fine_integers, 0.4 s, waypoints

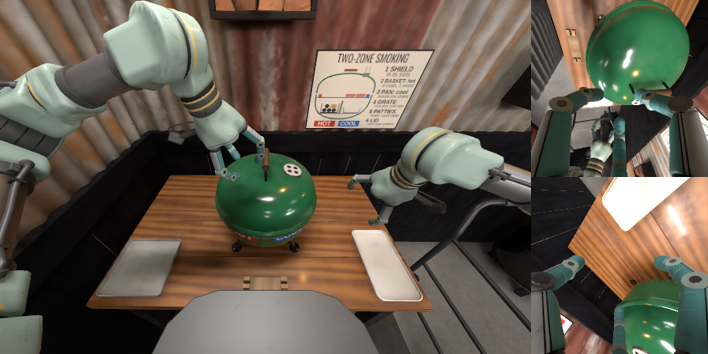R 454 -304 265, 42 -9 -91, -27 94 -21, 109, tips 0 -63 147, 54 31 146, -54 31 147. L 446 52 400, 23 -30 -93, 83 56 2, 52, tips 0 34 146, 29 -17 146, -29 -17 146. Base. Head 0 40. Camera 110 -1 641, 76 0 -65, 0 -100 0
45441,-30387,26522,-4319,26891,-2154,10879,0,-6269,14664,5396,3127,14641,-5386,3097,14664,44626,5245,40028,13078,24570,-2230,5165,0,3355,14618,2944,-1721,14641,-2914,-1719,14648,0,0,0,5,6997

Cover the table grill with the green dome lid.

45487,-30396,26496,-4320,26894,-2157,10912,0,-6208,14665,5361,3109,14630,-5392,3140,14663,43457,5467,40408,13171,24531,-1935,5161,0,3421,14596,2991,-1706,14649,-2878,-1643,14596,1,12,3,10,6997
